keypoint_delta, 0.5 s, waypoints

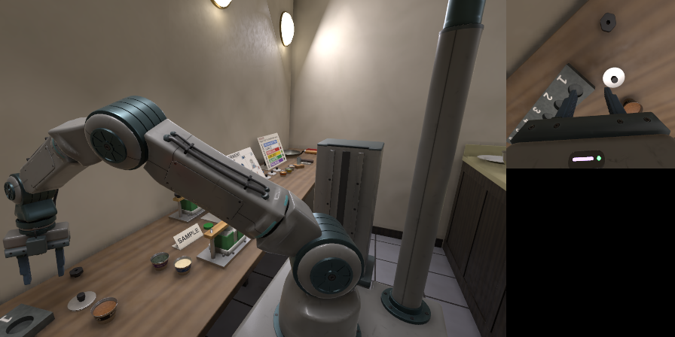R -515 403 490, -7 100 -6, 83 9 55, 51. Base. Camera 516, 0 27 96, 100 1 0

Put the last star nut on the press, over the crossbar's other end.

R465551617527507499507495523 B500500500
